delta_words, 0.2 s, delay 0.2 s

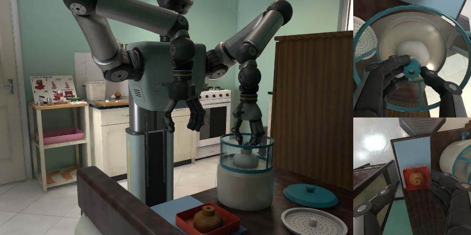R 20 199 921, 1 100 0, 85 0 52, 60, tips 0 -40 145, 23 40 146, 0 38 147, -23 40 146. L 250 282 1039, 0 100 0, -72 0 69, 27, tips 0 22 145, 23 -13 145, 0 -23 147, -23 -13 145. Base. Camera 1252, 0 18 98, 100 0 0

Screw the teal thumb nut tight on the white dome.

R right 0 tipaway 0t500500501i500500500m500500500r500500500 L right 2 down 1 near 2 ccw 2 open 2t500501499i500499500m500499500r500499500 B500500500
